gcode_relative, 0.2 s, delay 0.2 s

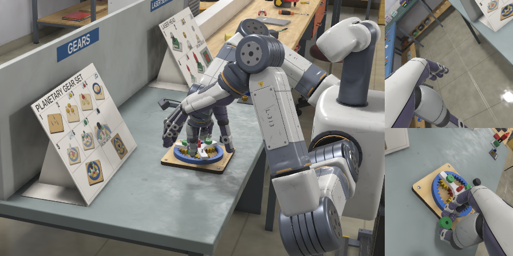R 474 -68 82, 0 1 -100, 27 -96 0, 17, tips 15 31 124, 24 63 125, 6 63 125, -10 43 55, -22 41 51. L 322 458 339, 0 0 -100, -100 0 0, 96, tips 15 12 123, 21 -106 124, 4 -106 125, -13 -107 122, -28 -104 102. Camera 42 1581 828, 24 -90 -37, -96 -27 5

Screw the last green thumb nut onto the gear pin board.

T1 G91 G1 X-1.5 Y-34.3 Z-1.3 A-0.1 B0.1 C-11.9 S1.8
